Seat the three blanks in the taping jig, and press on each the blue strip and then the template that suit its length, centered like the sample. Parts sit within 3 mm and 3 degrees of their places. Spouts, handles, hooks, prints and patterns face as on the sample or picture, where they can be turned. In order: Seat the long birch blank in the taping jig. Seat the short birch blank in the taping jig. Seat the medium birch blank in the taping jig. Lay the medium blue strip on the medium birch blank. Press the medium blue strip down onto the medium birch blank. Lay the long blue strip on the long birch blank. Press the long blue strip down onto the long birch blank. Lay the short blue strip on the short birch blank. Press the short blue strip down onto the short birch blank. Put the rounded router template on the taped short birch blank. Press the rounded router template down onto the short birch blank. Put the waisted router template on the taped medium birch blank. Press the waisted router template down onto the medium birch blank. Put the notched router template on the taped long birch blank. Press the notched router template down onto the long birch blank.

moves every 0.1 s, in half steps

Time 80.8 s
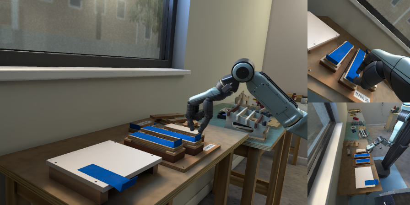C510 R542559481496600503419495558002t520541648i521572650m508552590r487549580e641550450

R451524534
R474542520
R492538508
R498524501
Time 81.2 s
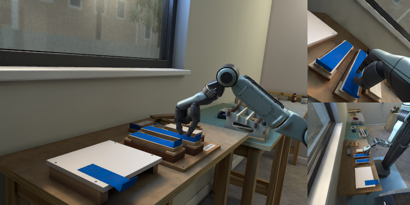C510 R534566487497600502419496558002t520541648i521572650m508552590r487549580e636550451

R492512506
R478508516
R462510527
R453510533t500501500
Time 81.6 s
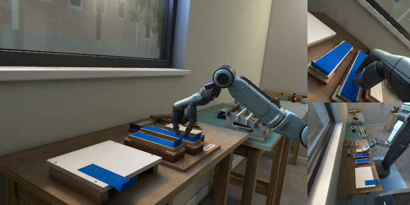C510 R530566489497600502419496558004t519538649i521572650m508552590r487549580e632549452

R451510534
R451510534t500503500
R452512536t501509499
R447512540t502520497
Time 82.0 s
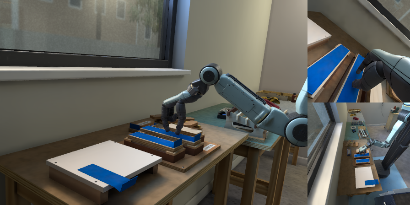C510 R520566496498600502419497558011t518532650i521572650m508552590r487549580e621548457

R447512538t502515497
R448512537t502517497
R452510536t502512497
R452510536
